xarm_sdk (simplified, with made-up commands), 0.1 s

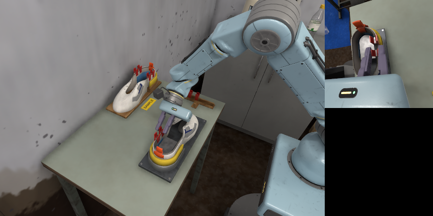R 550 187 104, 0 80 -60, 100 0 0, 16. Camera 325 630 638, 33 -66 -67, -87 -49 5
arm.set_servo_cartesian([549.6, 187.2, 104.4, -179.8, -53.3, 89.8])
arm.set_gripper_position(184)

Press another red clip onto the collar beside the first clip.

arm.set_servo_cartesian([549.7, 187.2, 103.2, -179.8, -53.3, 89.8])
arm.set_gripper_position(0)
